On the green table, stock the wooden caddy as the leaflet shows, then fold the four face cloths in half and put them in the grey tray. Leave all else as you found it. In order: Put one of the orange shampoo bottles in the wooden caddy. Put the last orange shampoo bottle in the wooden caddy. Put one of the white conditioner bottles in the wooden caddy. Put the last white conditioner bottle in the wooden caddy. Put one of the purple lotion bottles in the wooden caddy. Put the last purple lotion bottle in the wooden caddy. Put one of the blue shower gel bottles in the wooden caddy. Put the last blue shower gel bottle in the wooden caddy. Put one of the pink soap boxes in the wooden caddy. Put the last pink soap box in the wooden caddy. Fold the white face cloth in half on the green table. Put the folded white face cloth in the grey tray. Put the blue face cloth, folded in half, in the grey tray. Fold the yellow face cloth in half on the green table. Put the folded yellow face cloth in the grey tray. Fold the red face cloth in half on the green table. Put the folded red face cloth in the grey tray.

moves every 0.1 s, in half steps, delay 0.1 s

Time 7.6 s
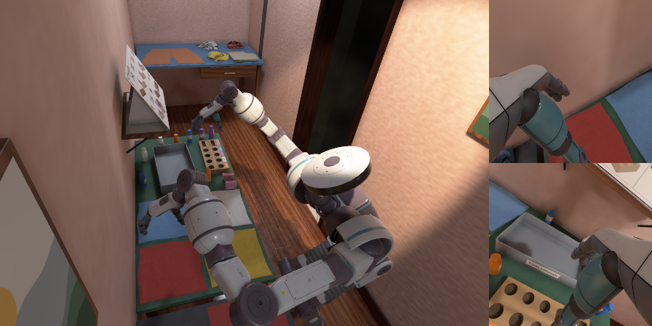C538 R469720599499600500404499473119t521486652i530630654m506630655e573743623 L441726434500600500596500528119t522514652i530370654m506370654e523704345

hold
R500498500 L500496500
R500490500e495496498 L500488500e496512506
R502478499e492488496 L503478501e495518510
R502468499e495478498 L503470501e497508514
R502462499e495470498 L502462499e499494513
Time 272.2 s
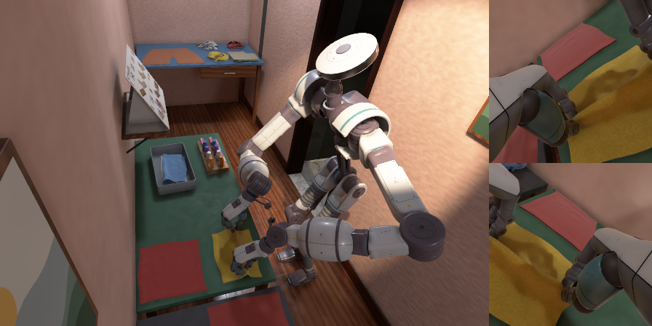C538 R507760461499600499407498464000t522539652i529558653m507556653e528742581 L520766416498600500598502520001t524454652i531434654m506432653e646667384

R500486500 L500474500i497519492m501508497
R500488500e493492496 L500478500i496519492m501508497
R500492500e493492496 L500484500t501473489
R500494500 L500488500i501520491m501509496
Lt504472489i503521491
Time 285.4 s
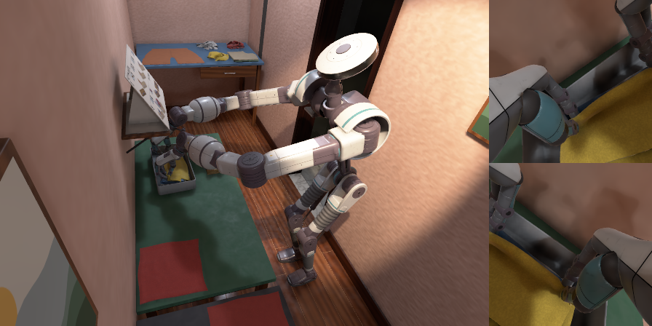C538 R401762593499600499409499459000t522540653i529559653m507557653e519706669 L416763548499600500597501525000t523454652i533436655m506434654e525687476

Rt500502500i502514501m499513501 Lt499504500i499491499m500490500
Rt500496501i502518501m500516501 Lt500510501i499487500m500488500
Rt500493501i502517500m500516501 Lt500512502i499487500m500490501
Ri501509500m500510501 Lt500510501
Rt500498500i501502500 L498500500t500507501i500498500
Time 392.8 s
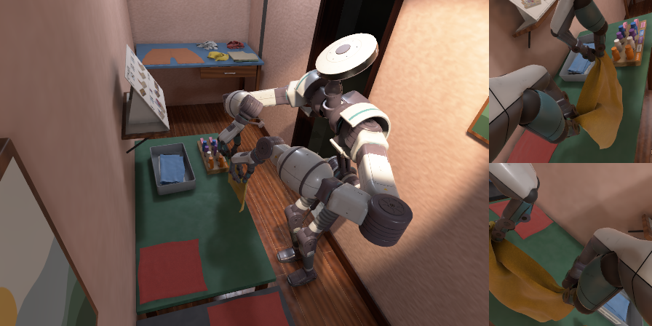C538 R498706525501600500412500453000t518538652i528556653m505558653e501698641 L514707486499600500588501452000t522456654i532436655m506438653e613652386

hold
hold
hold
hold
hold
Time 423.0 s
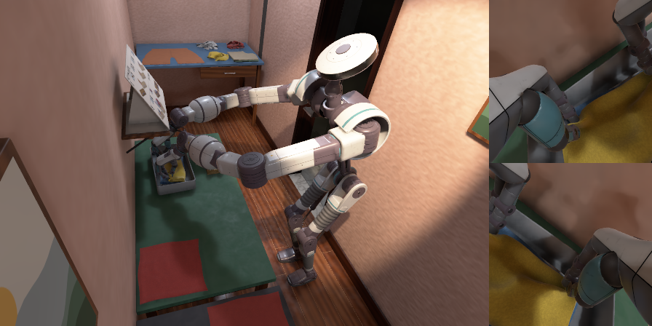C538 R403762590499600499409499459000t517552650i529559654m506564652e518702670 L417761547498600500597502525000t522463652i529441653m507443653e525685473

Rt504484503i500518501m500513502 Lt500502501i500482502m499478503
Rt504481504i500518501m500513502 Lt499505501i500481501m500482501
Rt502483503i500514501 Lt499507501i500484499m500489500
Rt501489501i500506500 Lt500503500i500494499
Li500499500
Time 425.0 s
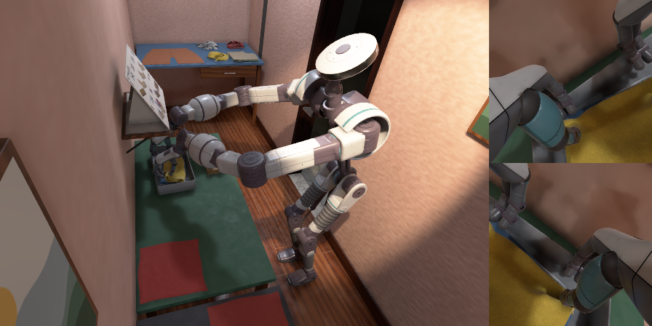C538 R403758590499600499409499459024t522536653i530581655m506581655e518699672 L417756547498600500597502525026t521465653i530419655m506419654e525682471

R533460509 L535460509e501474478
R537462510500500500500 L537460508
R541468508 L542468507
R543472507 L543472509
R543474507 L543474507
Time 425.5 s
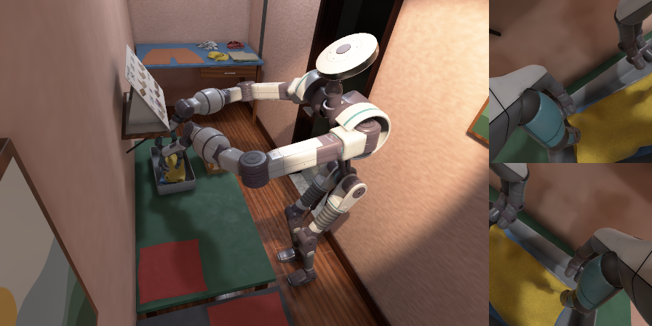C538 R413747592498600499409498459025t521535653i530581655m506581655e523694681 L427746549498600500597502525026t521465653i530419655m506419654e526678464

R543474507 L543476507e504484480
R538476506 L537478508
R530482504 L530484504
R520492504 L520492502
R510496502 L512494502
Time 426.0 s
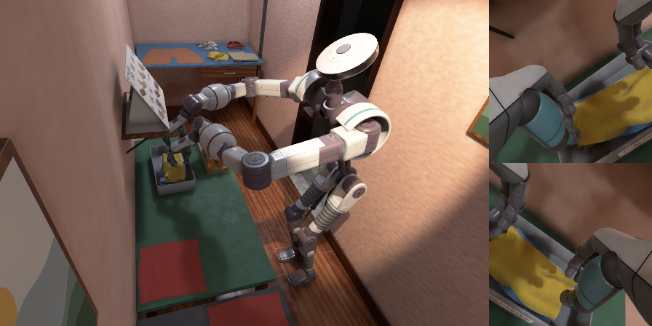C538 R422742593498600499409498459025t521535653i530581655m506581655e528691687 L436741550498600500597502525026t521465653i530419655m506419654e527675460

R504498501
hold
R500500500
hold
R500500498t500499500i500501500m500502500 L500498498t500502500i500498500m500498500
R504500493t500495500i500505500m500505500 L504498493t500506500i500494500m500494500
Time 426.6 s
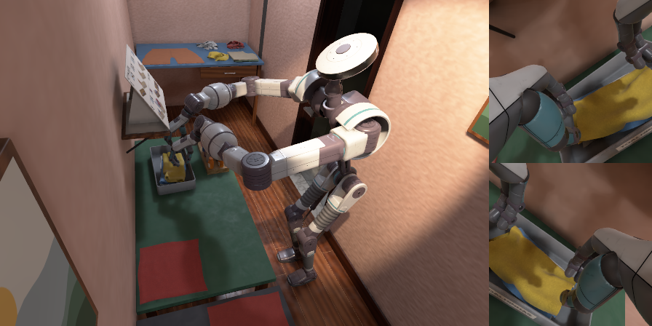C538 R424741594499600499409499459025t521535653i530581655m506581655e528691687 L438740551499600500597501525026t521465653i530419655m506419654e527675460

R509498486t500492500i500508500m500508500 L509498486t500509500i500491500m500491500
R516496471t500490500i500510500m500510500e493498494 L518496471t500511500i500490500m500490500
R525492456t500489500i500511500m500511500 L526494454t500511500i500490500m500490500e520490453
R535488440t500490500i500509500m500509500 L534492435t500508500i500492500m500492500e527488436
R542488427 L540490423e538490424
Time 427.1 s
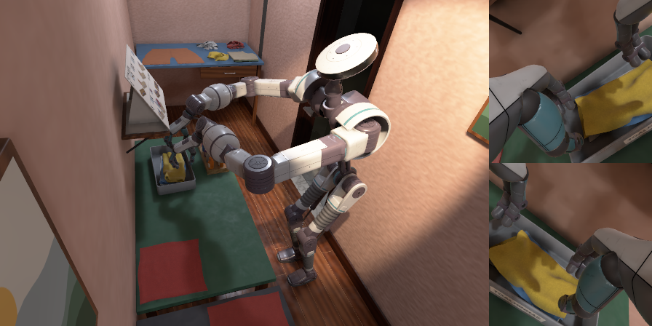C538 R428740586499600499409498459052t521522653i530594655m506594655e526691685 L442739543498600500597502525053t521479653i530405655m506405654e532673449

R544492417 L544492415e545492419
R539488412 L541490412e549488420
R535496411 L537496410e553492421
R529500410 L530500406e554492425
R523502407500502500500 L520502404500502498500e558494428
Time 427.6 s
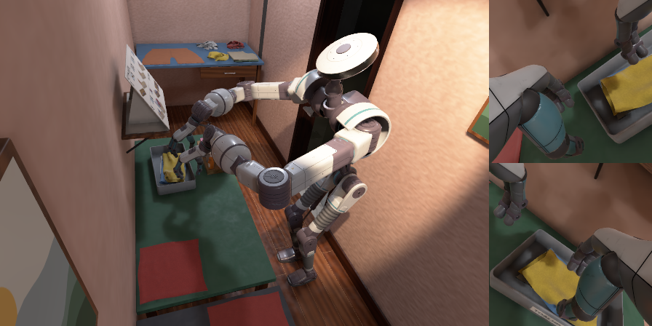C538 R438738563499600499409498459060t521518653i530598655m506598655e519697674 L453737520498600500597502525059t521482653i530402655m506402654e545671428

R520504404 L516506403e558496434
R516506403502502500500 L514508403500502498500e560496439
R514506405502502500500 L510508400e561494443
R514508405500502500500 L510508402500502500500e560496445
R514508405 L512508402500502500500e561496449
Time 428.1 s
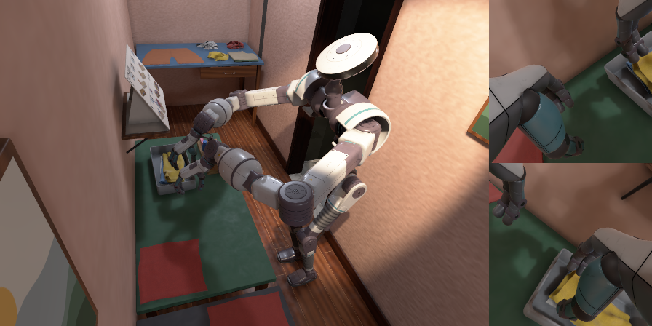C538 R443739540499600499408499461060t521518653i530598655m506598655e511703657 L457738496499600500597501523059t521482653i530402655m506402654e559670414

R514508405500502500500 L512508402500502500500e561496453
R514504403 L510504402500502500500e562492456
R515510405500502500500 L512510402e559496461
R512506404 L510508402500502500500e559494463
R512508404500502502500 L510508402e558494467
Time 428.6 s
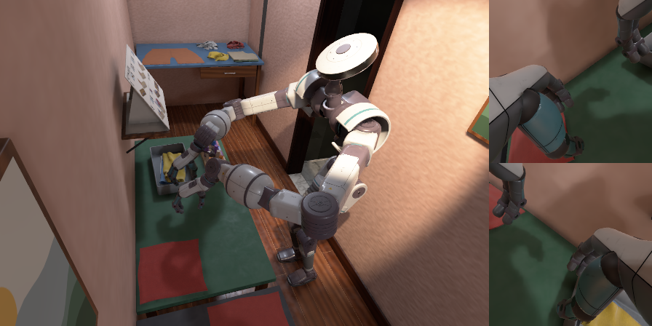C538 R446741514499600499407499462060t521518653i530598655m506598655e503708634 L460740469499600500598501522059t521482653i530402655m506402654e575669401

R514512405 L510510402500502500500e555496471
R512508404 L508510404e552498474
R510512404500502500500 L506514403e545498479
R508514404 L506514403e543496480
R507514406 L504514401500500500500e540496484
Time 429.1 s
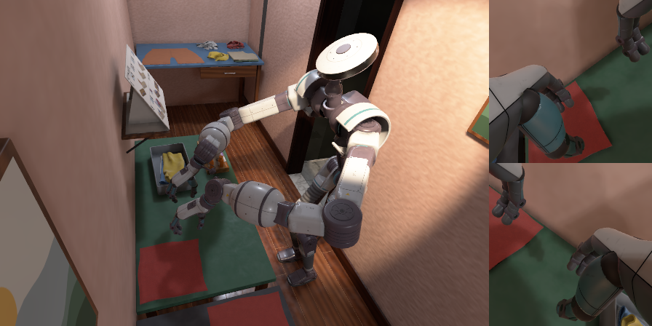C538 R449744488500600499407499464060t521518653i530598655m506598655e500710609 L463743443499600500598501520059t521482653i530402655m506402654e589668394

R507516406 L504518403e533500486
R505514405 L503516405e529500490
R504520411 L503518409e524502491
R501514416 L499514414e520500494
R502516429 L501516425e511502496
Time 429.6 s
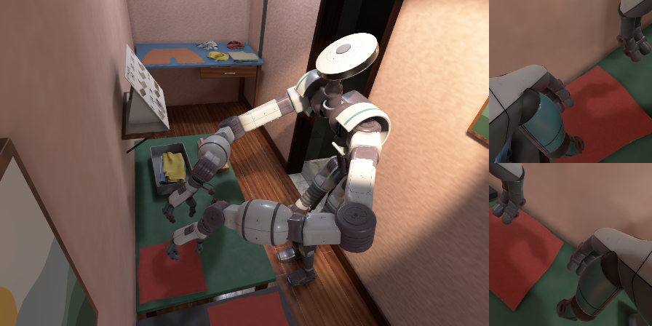C538 R451748462500600499407499464060t521518653i530598655m506598655e502709584 L463747416499600500598501520059t521482653i530402655m506402654e598667390

R502512439 L499512434
R502512451 L500512449
R501508464 L500508461
R499504477 L501504476
R501502486 L501504486
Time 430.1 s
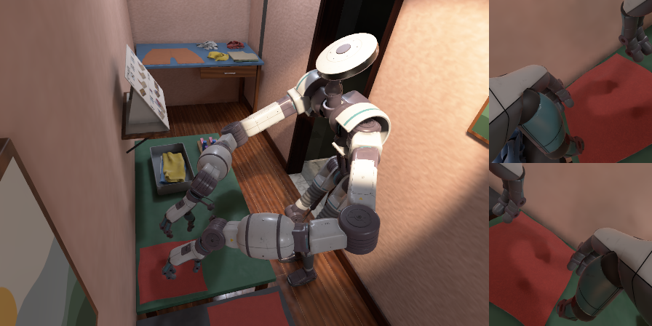C538 R451751447500600499407499464060t521518653i530598655m506598655e505707569 L464751400499600500598501520059t521482653i530402655m506402654e600668390

R499500494
L500500500500502500500
hold
L500500500500500500500
L498500500
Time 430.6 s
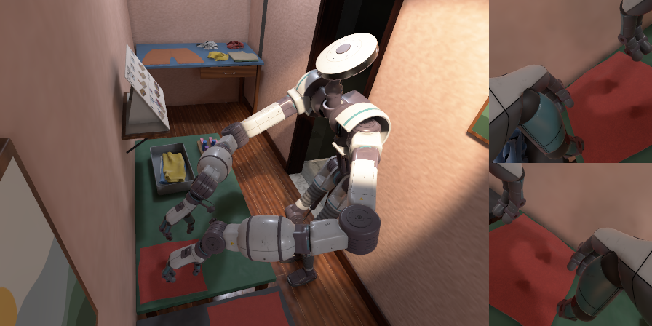C538 R451751445499600499407499464060t521518653i530598655m506598655e506707567 L464751398499600500598501519059t521482653i530402655m506402654e601668390

R498504500 L498502500
R496508499 L496506499
R492514498500502500500 L491514496
R486518497 L487520495500502500500
R482526496500502500500 L483526494
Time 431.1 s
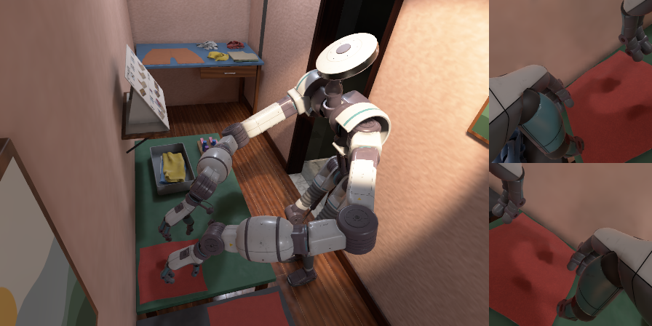C538 R450754444499600499406499465060t521518653i530598655m506598655e507708566 L462754398499600500598501519059t521482653i530402655m506402654e598670391

R481530494500502500500 L479530494500502500500
R479534494e503498486 L477532493
R478534496500502500500e496486489 L477532491500502500500e471510512
R480530496e494478491 L479532494
R482526496500502502500e494476491 L480528496500502502500
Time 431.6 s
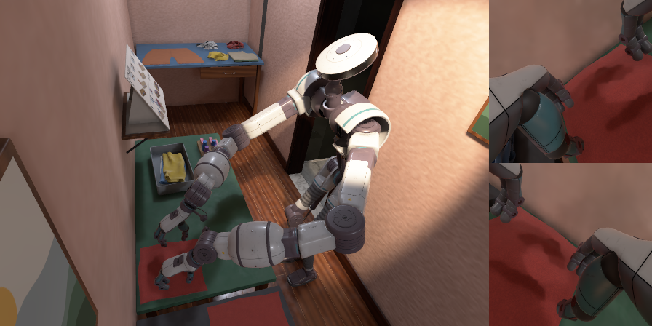C538 R445762443500600499406499466060t521518653i530598655m506598655e507707563 L456762396499600500599501517059t521482653i530402655m506402654e593673393

R486526497e495484493 L486528497
R492526498e497492495 L493526496
R496520499e496492497 L496522497
R498516500e496490497 L498518500
R500516500498502500500e496492497 L500516502
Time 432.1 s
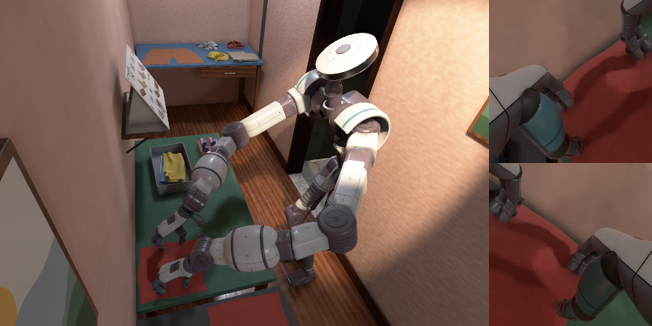C538 R442768442499600499406499467060t521518653i530598655m506598655e506703561 L454768395499600500599501517059t521482653i530402655m506402654e588676396

R500514502e496492499 L500512500
R500508500500500500500e496488499 L500508500
R500508500e496490499 L500510500m500500501
Rm499500500e496496499
Ri500501500
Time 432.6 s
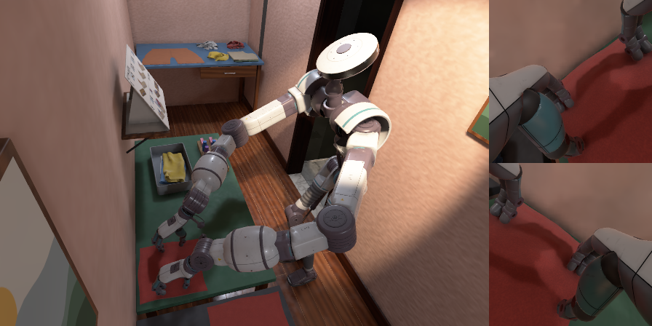C538 R442770442498600499406498467060t521518653i530598655m506598654e505700560 L454770395498600500599502517059t521482653i530402655m505402654e588677396

Rt501500500
hold
Lt501500501i500499500m501499500
hold
Rt501502500i500498500m500498500 Lt501499500i500502500m500502500
Rt501505500i500495500m500495500 L500508500t500495500i500505500m500505500
hold
Ri500495500m500495500 L500506500i500505500m500505500
Rt501500500i500495500m500495500 Lt501500500i500505500m500505500
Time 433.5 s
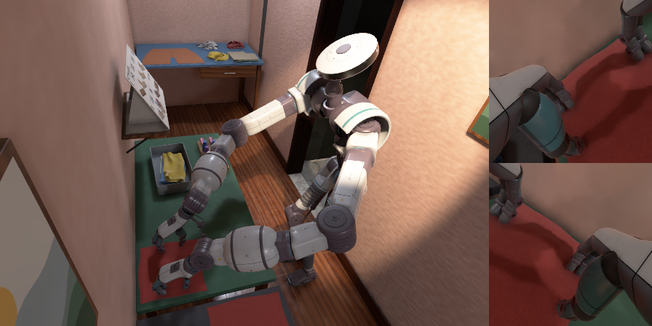C538 R442770442499600499406498467057t521518653i530596655m506597655e505699560 L454769395498600500599502517056t520482654i530405655m506404654e587677396

Ri500495500m500495500 Li500505500m500505500
Ri500494500m500495500 Li500505500m500505500
Rt500501500i500494500m500494500 Li500506500m500505500
Ri500494500 Li500506500m500506500
Ri500493500m500498500 Li500506500m500506500
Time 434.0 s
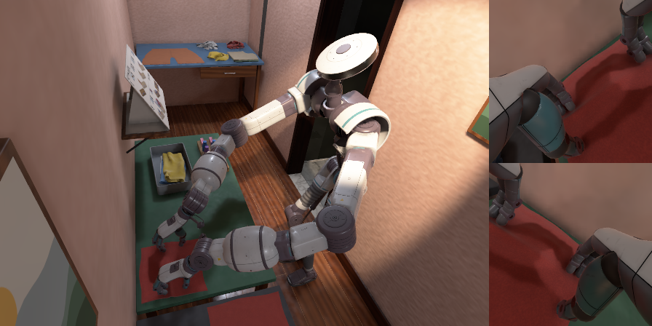C538 R442770442498600499406498467054t521517653i530590655m506593655e505699560 L453769395498600500599502516052t520483653i530411655m506409655e587677396

Ri500493500 Li500507500m500506500
Ri500492499m500500499 Li500507500m500506500
Rt500503500i500496499m500498499 L502508498i500508499m500507499
Rt501514498i500489497m500494498 L502508498500500498500i500509499m500507499
Rt502525496i500483495m500491498 Li500508499m500507499
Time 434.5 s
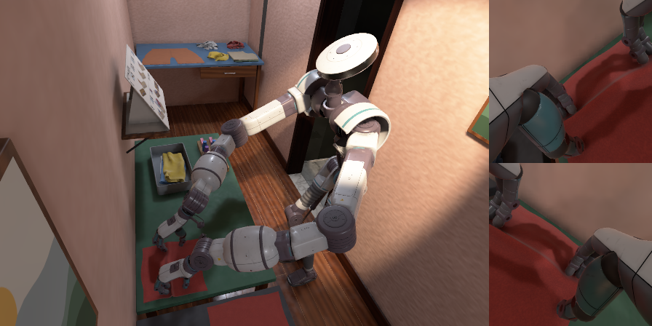C538 R442770442498600499406498467050t521517653i530585655m506591654e505699560 L453769395498600500599502516045t520483653i530419655m506416655e588677396

R500508500t502532494i500480494m500490498 Li500507500m500506500
Rt502525494i500484495m500491498 Lt501499500i500507500m500505500
Rt501516496i499488497m500492499 Li500508499m500506500
Rt501512496i499488497m500493499 Li500509499m500506500
Rt501513496i499487496m500493499 Li500509499m500506499
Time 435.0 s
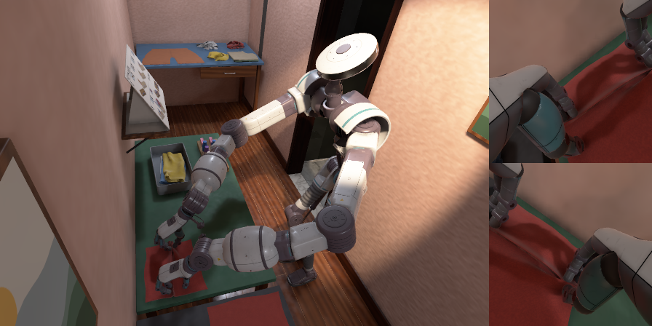C538 R442771442499600499405498467008t523544649i530568651m506577651e505700560 L453769395498600500599502516036t521483653i530427656m506424655e587677396

Rt501515495i500486495m500494499 Li499508499m500507499
Rt502516495i500484495m500494500 Li499508498m500507499
Rt502517495i500484495m500495500 Li500503499m500506500
Rt502519494i499483494m500495499 Lm500506500
Rt502521493i499482493m500494499 Lm500506500
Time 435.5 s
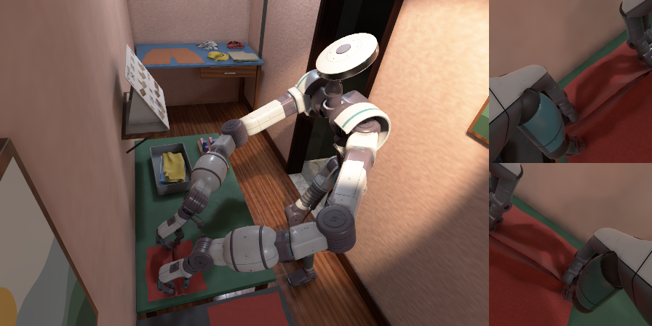C538 R442770442498600499405498467002t523544650i530565653m506569652e505699560 L453769395498600500599502516028t520482653i530436655m505432655e587677396

Ri499481493m501494499 Lt501487499i499505498m500503498
Rt502522492i498481493m501494499 Lt502475496i499513495m501506496
Rt501523491i496481492m500494498 Lt503466493i499519493m501509495
Rt502525491i497481492m500494498 Lt503470492i499518493m501510496
Ri502479492m500494498 Lt502476493m501508497
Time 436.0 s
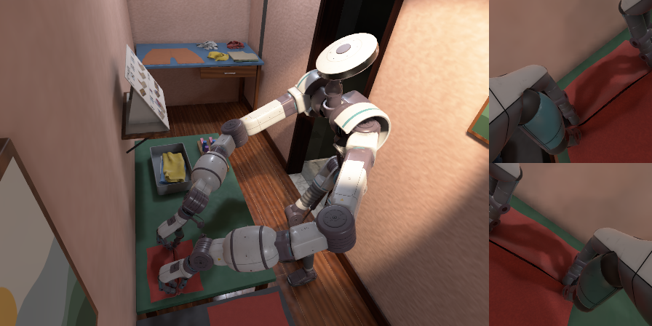C538 R442770442498600499406498467000t519544651i525563654m506565652e505699560 L454770395499600500599501516000t522463651i533444653m506441652e588677396

Rt505526491 Lt502477493m501508498
Rt504527490i499479491m500494498 Lt503476492
Rt503529490m501494498 Lt503475492
Lt503474492
hold
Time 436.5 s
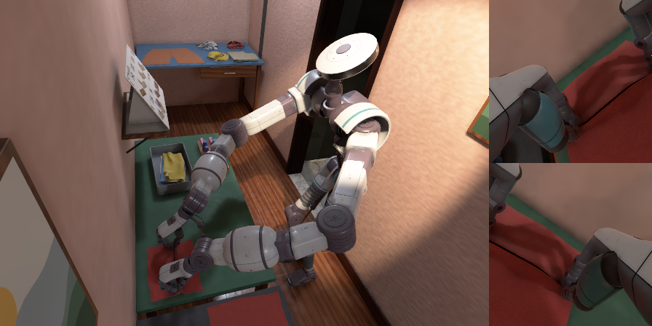C538 R442770442498600499405498467000t521543653i531560654m506562652e505699560 L454770395499600500599501516000t521462652i529445652m507443653e587677396

Rt503529489
Rt503523492i498489495m500499499 Lt503480494i500506497m499500498
Rt501504498i499508501m499513502 Lt501495499i501487503m498483502
Rt500486500i499524501m499520501 Lt500510501i501471503m499471502
Rt500480501i500528500m499526502 Lt500515501i500465502m500476501
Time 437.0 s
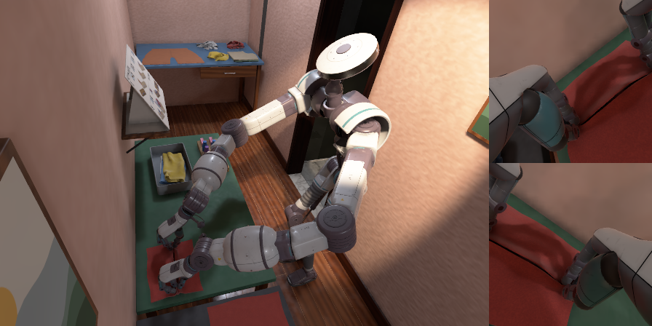C538 R442770442499600499405498467002t521544652i530565655m506569653e505699560 L454769395499600500599501516003t521461652i530441654m506433654e587677396

Rt500478501i500526499m500520501 Lt500517501i500469498m500482499
Rt500484500i500522499m500517501 Lt500513501i500475498m500483500
Rt501488500i499515499m500512501 Li500484498m500485500
Rt501491500
Rt500502501m500504501 Li500493500m500492500
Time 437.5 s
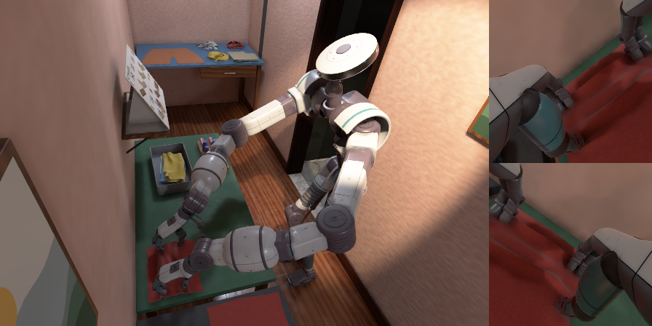C538 R442770442499600499405498467056t522521652i529599653m506596654e505700560 L453770395499600500599501516055t521477653i530400652m506402653e587677396

Rt500513500i500494501m500498500 Lt501492500i500502502m500500501
Rt501523497i501486500m500494499 Lt502481497i500511501m500507500
Rt502531493i500480498m500490498 Lt502472494i500519500m500511499
Lt502473492i500518498m500511498
Rt501508498i500493499m500494500 Lt501486496i500511499m500508499
